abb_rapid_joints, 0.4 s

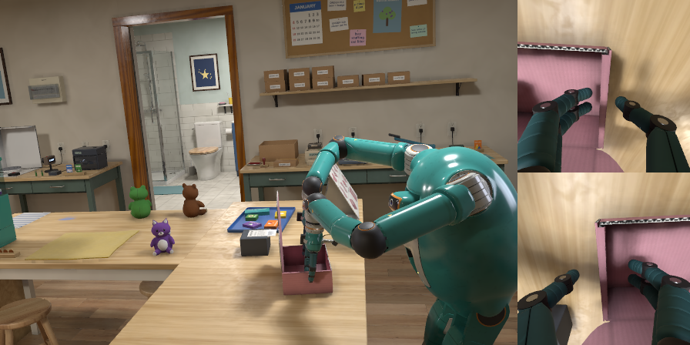R joints 97 58 -92 108 86 -69 -19, 470 -155 68, 14 0 -99, 0 100 -1, 70, tips 0 -44 146, 12 43 147, -12 43 147. L joints 77 42 -61 102 71 -94 -18, 470 86 69, 13 0 -99, 0 100 0, 32, tips 0 25 146, 12 -24 147, -12 -25 147. Torso joints 477. Base. Camera 523 1587 732, 6 -98 -21, -100 -4 -8
T_ROB_R: MoveAbsJ [97.2,58.0,-91.8,107.7,85.6,-69.1,-18.9], vmax, fine, tool0;
T_ROB_R: g_MoveTo 70.0;
T_ROB_R: Set_thumb [0.0,-44.2,145.7];
T_ROB_R: Set_index [11.5,42.6,146.8];
T_ROB_R: Set_middle [-11.5,43.1,146.7];
T_ROB_L: MoveAbsJ [76.7,42.0,-60.5,102.3,70.8,-93.8,-17.8], vmax, fine, tool0;
T_ROB_L: g_MoveTo 32.5;
T_ROB_L: Set_thumb [0.0,25.2,145.5];
T_ROB_L: Set_index [11.5,-24.2,146.7];
T_ROB_L: Set_middle [-11.5,-24.6,146.7];
Set_torso [477.1];
Set_base [0.0,0.0,0.0];

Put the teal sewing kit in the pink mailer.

T_ROB_R: MoveAbsJ [102.7,63.0,-90.2,113.3,89.3,-72.5,-17.9], vmax, fine, tool0;
T_ROB_R: g_MoveTo 70.7;
T_ROB_R: Set_thumb [0.0,-44.5,145.7];
T_ROB_R: Set_index [11.5,43.1,146.8];
T_ROB_R: Set_middle [-11.5,43.6,146.7];
T_ROB_L: MoveAbsJ [80.0,43.8,-57.5,103.9,75.1,-97.7,-15.8], vmax, fine, tool0;
T_ROB_L: Set_thumb [0.0,25.0,145.4];
T_ROB_L: Set_index [11.5,-25.1,146.7];
T_ROB_L: Set_middle [-11.5,-24.3,146.7];
Set_base [-0.1,-0.1,0.0];
